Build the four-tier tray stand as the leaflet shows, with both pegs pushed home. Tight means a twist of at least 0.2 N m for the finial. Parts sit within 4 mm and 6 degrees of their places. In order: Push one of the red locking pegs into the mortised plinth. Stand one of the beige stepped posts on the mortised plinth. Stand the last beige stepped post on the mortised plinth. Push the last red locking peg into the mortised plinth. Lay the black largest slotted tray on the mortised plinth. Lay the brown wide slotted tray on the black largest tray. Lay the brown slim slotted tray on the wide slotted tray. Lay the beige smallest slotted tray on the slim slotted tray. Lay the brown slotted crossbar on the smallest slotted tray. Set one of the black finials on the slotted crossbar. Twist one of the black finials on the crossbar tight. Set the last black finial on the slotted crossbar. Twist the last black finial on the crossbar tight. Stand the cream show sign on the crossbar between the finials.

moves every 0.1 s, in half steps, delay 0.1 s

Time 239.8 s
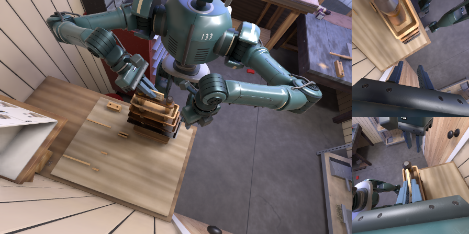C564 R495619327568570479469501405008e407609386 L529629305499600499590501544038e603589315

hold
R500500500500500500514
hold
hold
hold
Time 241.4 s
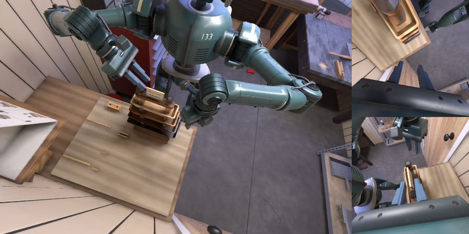C564 R487608330568570479469501405022e405605390 L529629305499600499590501544038e603589315

R442464521e487490535
R445468518e490490530
R454474515e493490525
R465480510
R479488506
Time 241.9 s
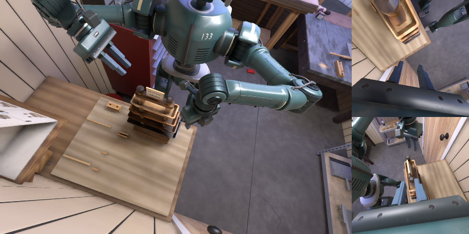C564 R471598335568570478469501405022e402602399 L529629305499600499590501544038e603589315

hold
hold
R500500500
hold
hold
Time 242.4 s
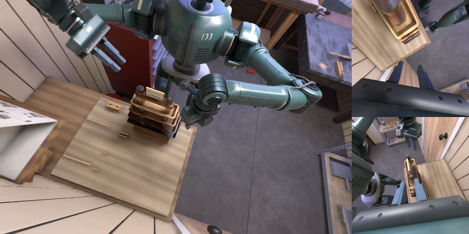C564 R469597335568571479469501405022e402602399 L529629305499600499590501544038e603589315

hold
hold
hold
hold
hold
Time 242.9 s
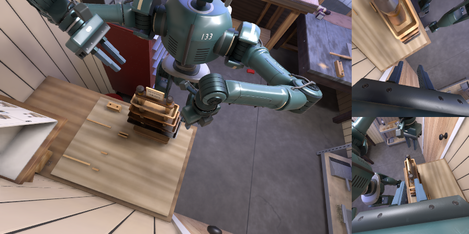C564 R469597335568571478469501405022e402602399 L529629305499600499590501544038e603589315

done
